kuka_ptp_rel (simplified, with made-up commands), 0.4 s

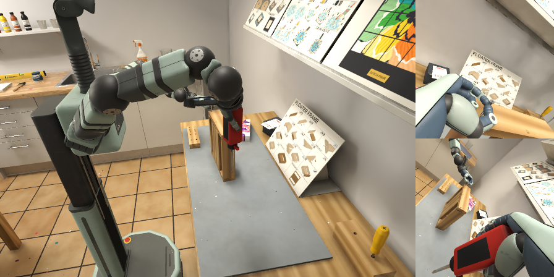R joints 146 37 27 51 56 -88 -128, 513 -351 473, 4 14 -99, 34 93 15, 25, tips -16 18 97, 19 51 103, 8 61 105, -10 61 102. L joints 102 73 50 120 -19 8 -12, 529 171 286, 28 -95 -15, -95 -29 6, 0, tips 14 -32 90, 16 -44 92, 5 -37 57, -8 -35 50. Torso joints 834. Base. Camera 399 -969 816, 7 85 -53, 99 -13 -7

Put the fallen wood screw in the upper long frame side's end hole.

R: GRIP(9.7)
L: PTP_REL {A1 -0.67, A2 -0.22, A3 -0.30, A4 -0.14, A5 -0.88, A6 -0.01, A7 -0.50}
